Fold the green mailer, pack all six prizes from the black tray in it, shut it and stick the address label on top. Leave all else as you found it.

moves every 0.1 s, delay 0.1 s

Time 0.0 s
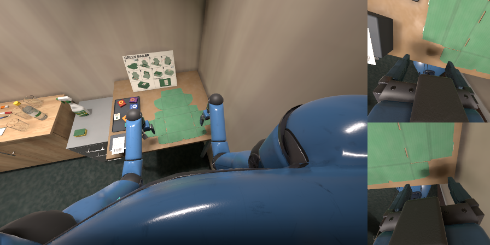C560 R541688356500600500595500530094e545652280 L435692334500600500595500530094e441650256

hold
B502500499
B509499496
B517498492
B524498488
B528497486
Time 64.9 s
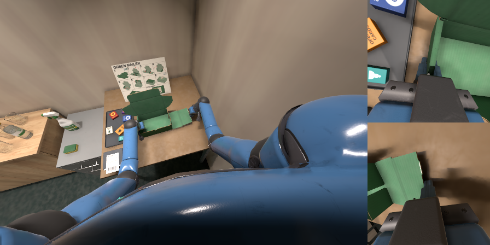C560 R509713385465593511591531528000e540645301 L415716359490591540595497530013e437649258

R482471495 L502507499501501502500
R481472494 L502506499501501502500
R480473493
R479477492499500501540
R479483492499500501540
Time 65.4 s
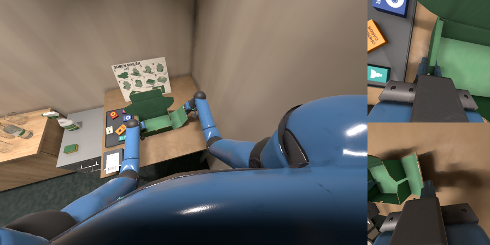C560 R500698382465593511591531528000e538646298 L415716359488591539596500530013e437649259

R478489492500499500540
R477493493500499501540
R476499493499500503540
R476505493498500506540
R477509494497500509540
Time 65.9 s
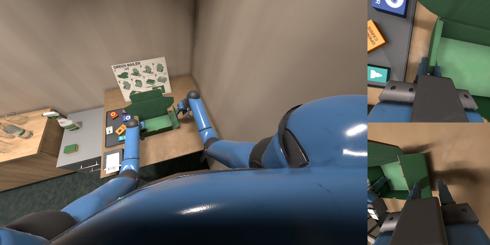C560 R488695378461591510589535528059e535646296 L415716359488591539596500529013e438649259

R478512494496500511535
R480514494497500511500
R481514495497500510500
R485511496497500507500
R493506498499500503500
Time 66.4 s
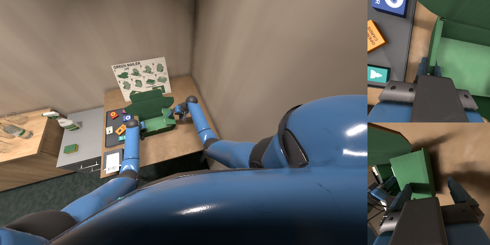C560 R477701375444583504581553525094e535646297 L415716359488591539596500529013e437649259

R498502500
hold
hold
hold
R500501501500500500462
hold
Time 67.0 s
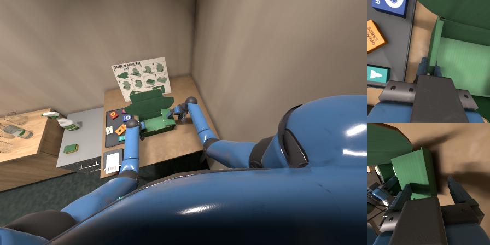C560 R477702374444583504581554525094e535646296 L415716359488591539596500529013e438649259

hold
R499501501500500499500
hold
hold
R500501500
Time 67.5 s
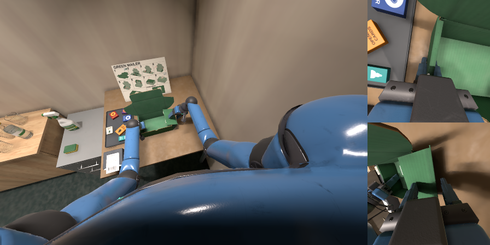C560 R477702374444583504581553525056e535646297 L415716359488591539596500529013e438649259

hold
R494501498
R484501495500500499500
R478501493501500497500
R477501493502501495500
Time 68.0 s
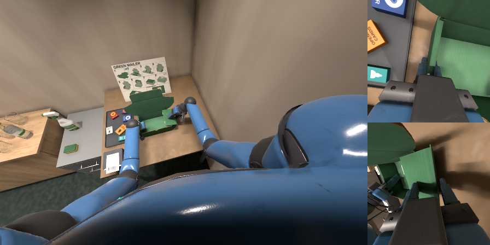C560 R473702373445583504581553525056e533646296 L415716359488591539596500529013e437649259

R482504494503501489500
R490508497506500480500
R496513499509500476500
R499516501512501477500
R502517503513502483500
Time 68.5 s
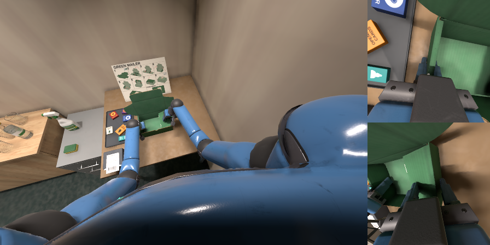C560 R467705371473595516593522528056e525645294 L415716359488591539596500529013e438649259

R506517507514501490500
R509517511514501495500
R509516513513501497500
R508512511510501498460
R503506506505500499460
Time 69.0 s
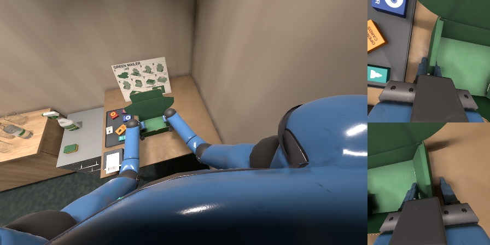C560 R470714375487591539596502529056e525647289 L415716359488591539596500529013e437649259

R500502502502500500460
hold
R502501501500500499460
R505501502500500499467
hold
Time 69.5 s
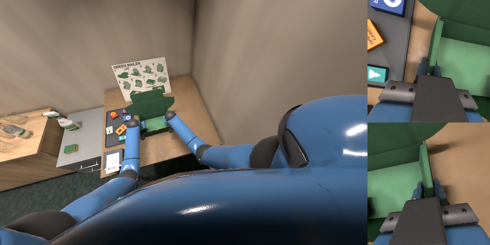C560 R470714376485590542596502529018e526648289 L416716359488591539596500529013e437649259

hold
R500501500
R500499500
R499497500
R499497500499500500500
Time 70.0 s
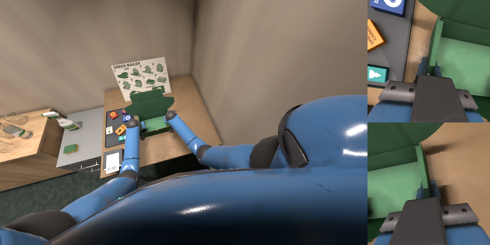C560 R471714376487590543596500529013e526648288 L416716359488591539596500529013e438649258

R499502500499500500508
R499510500
R499515500
R500521500
R500520500 L499506499
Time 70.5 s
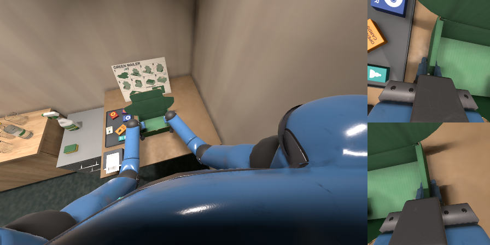C560 R470716377487590542596500530014e525647290 L415716359488591539596500530013e437649260

R501519500
hold
hold
hold
hold
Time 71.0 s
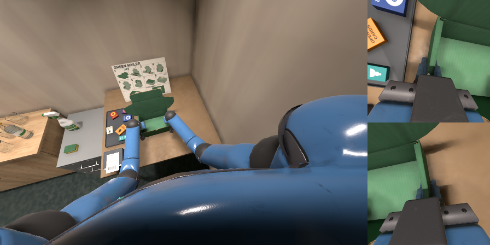C560 R470716377487590541596500529014e524647291 L415716360488591539595500530013e437649260

R500509501 L500503501
R500503501501501500514 L500501501501500500515
R500501501 L500500501
L500500501
hold
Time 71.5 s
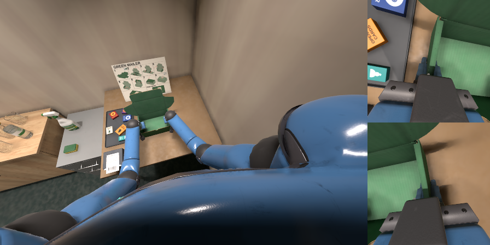C560 R471716376488591541596500529018e525647289 L416716358488591539595500530028e438649258

hold
R500502500
R500499499 L500498499
R501483496 L501482496
R502465493 L502465493
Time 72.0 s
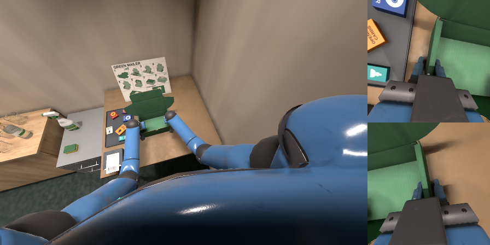C560 R471715375488590541596500529028e526648287 L416714358488591539595500530028e438650256

R503456490 L504456491
R505456488 L500457491
R517464483500499500500 L481468492497494498500
R529472477 L461482493495489496500
R534475474 L451495494494487496500
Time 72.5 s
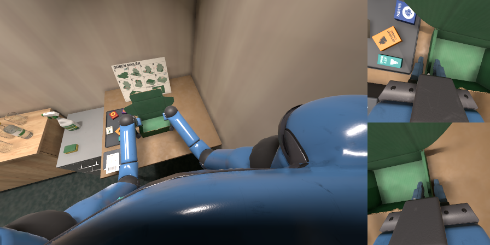C560 R476693368487590542596500529028e533651279 L411694354487592537593498535028e436650256

R535475473499499500500 L449505493493487496500
R536475472 L449509492493488497500
R536475472500499500500 L449511491494488497500
R536475472 L450512491494488498500
R533477474500499499500 L450512491494488498500
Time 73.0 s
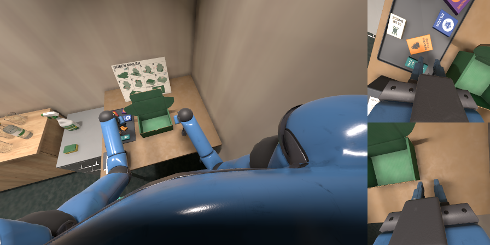C560 R496679353486590542595501531028e545654264 L383698349487597523582497557028e425644265

R520486484 L450512491494489498500
R507495495 L454511492495490498500
L471507496497493499500
hold
hold
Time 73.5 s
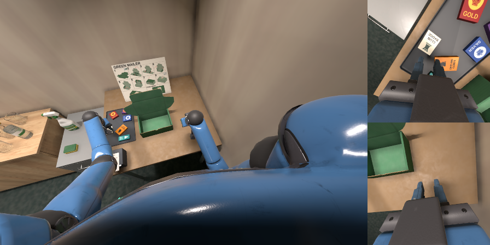C560 R503674348486590541595500532028e548654260 L362704345488599512572500570028e414637272

hold
L501499499
R500500500
R500500500
L500500499
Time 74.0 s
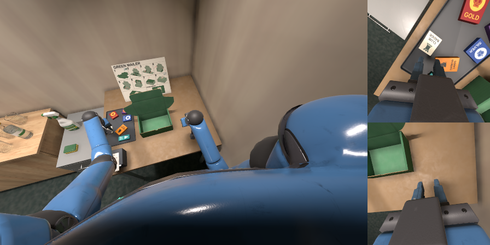C560 R503674348486590542595500532028e547654260 L362703345488598512572500570028e414637272

L500500499
hold
hold
hold
B501500500
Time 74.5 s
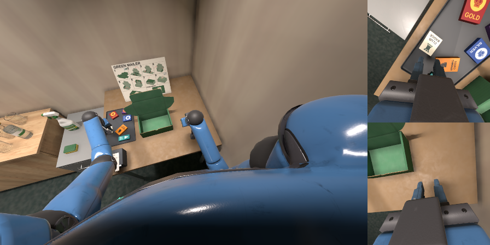C560 R503674348486590541595500532028e547654260 L362703345488598512572500570028e414637272

B506500499
B512500499
B518500499
B524499498
B529499498
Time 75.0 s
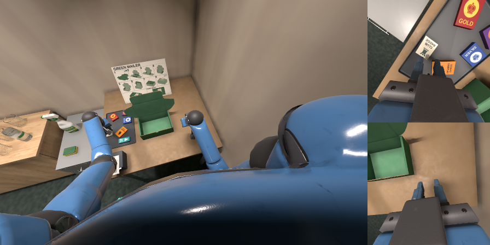C560 R503674348486590542595500532028e547654261 L362703346488598513572500570028e414637273

B531499498
B532500497
B533500497
B533499498
B532499498
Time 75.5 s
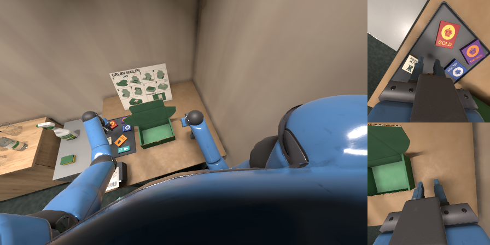C560 R503674348486590542595500532028e547654260 L362703345488598512572500570028e414637272

B529500497
B525500498
B520499499
B514499499
B508500499
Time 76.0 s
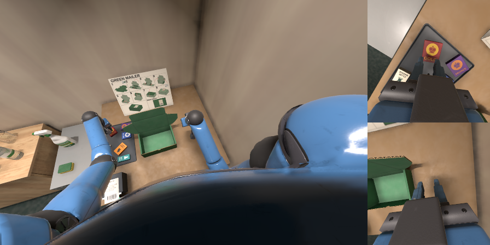C560 R503674347486590541595500532028e548654259 L362704345488599512572500570028e414637271

hold
hold
hold
hold
hold
